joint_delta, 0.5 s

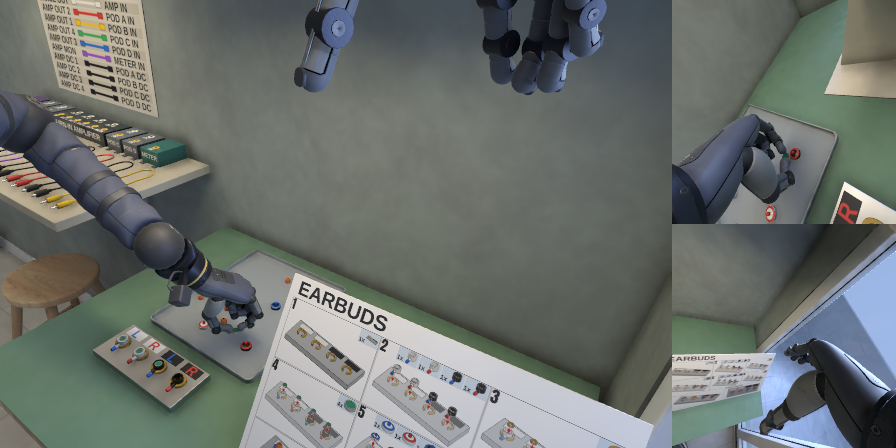R joints 120 34 -75 104 87 -103 69, 480 -100 582, 0 0 -100, 100 0 0, 96, tips 15 -12 123, 21 106 124, 4 106 125, -13 107 122, -28 104 102. L joints 28 69 -71 116 13 -48 75, 427 305 49, 0 0 -100, -100 -1 0, 1, tips 17 -34 106, 19 -56 108, 6 -43 68, -10 -41 61, -22 -40 55. Torso joints 780. Base. Camera 350 -301 618, 34 80 -49, 93 -37 6

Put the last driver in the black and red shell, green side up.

R500499500499500500499500 L367427499647324176763499t500498499i500502499m500500501r500500501l500501500 B500500500
